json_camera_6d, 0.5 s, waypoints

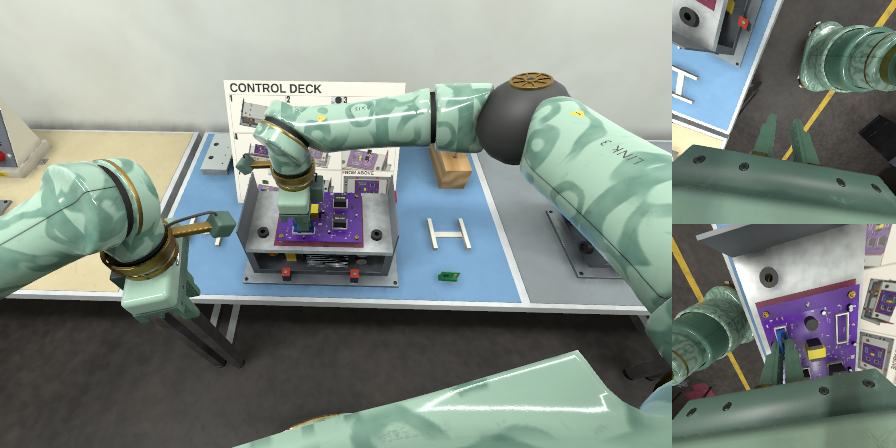R -64 -3 602, 3 60 80, 3 -80 60, 5. L -209 110 442, 0 61 79, 23 77 -60, 22. Base. Camera 643, 0 -59 -80
{"right": {"position": [-0.064, -0.003, 0.602], "rotation": [-0.999, -0.005, 0.035, 0.025, -0.803, 0.595], "gripper": 0.005}, "left": {"position": [-0.209, 0.110, 0.442], "rotation": [0.974, -0.179, 0.139, 0.226, 0.769, -0.597], "gripper": 0.022}, "base": [0.000, 0.000, 0.000]}

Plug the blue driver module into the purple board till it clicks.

{"right": {"position": [-0.064, 0.002, 0.607], "rotation": [-0.999, -0.006, 0.035, 0.025, -0.798, 0.602], "gripper": 0.000}, "left": {"position": [-0.209, 0.110, 0.442], "rotation": [0.974, -0.179, 0.139, 0.226, 0.769, -0.598], "gripper": 0.022}, "base": [0.000, 0.000, 0.000]}
